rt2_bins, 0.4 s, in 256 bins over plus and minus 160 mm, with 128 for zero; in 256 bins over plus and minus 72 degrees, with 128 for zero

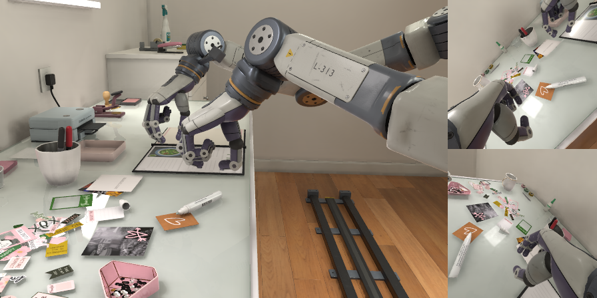R 698 -214 117, -5 14 -99, 93 37 0, 26, tips 15 27 123, 23 68 125, 6 68 124, -10 40 66, -21 39 59. L 623 42 124, -1 0 -100, -94 35 1, 15, tips 17 -25 106, 17 -66 108, 6 -44 74, -10 -40 66, -21 -39 60. Camera 654 668 351, -8 -95 -29, -100 8 1

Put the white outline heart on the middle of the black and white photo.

0 128 128 128 128 128 128 168 128 128 128 128 128 128 128 128 128 128 128 128 128 129 128 160 87 90 127 128 119 222 128 128 129 128 125 130 128 128 129 128 128 129 128 128 129
